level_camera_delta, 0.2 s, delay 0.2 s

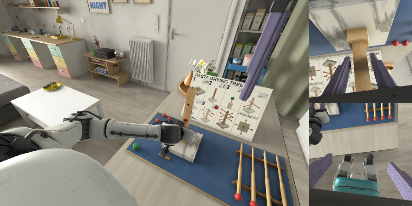R 198 115 141, 0 100 0, 71 0 -71, 128. L 148 507 473, 38 64 66, -87 0 49, 46. Base. Head 45 36. Camera 624, 0 59 81, 100 0 0

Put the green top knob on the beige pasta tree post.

R500500500 L496492493500500500500 B500500500 E500501
